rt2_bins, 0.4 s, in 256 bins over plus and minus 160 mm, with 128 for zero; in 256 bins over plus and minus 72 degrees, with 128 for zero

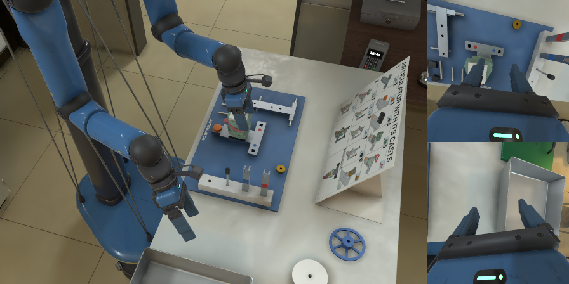R 490 -373 162, 54 -20 -82, 32 -85 42, 86. L 499 3 162, 26 3 -97, 10 -99 0, 57. Base. Camera 769 -832 1157, -26 56 -78, 92 39 -2

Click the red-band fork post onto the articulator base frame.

0 128 128 128 128 128 128 21 178 69 139 129 119 127 140 128 128 128
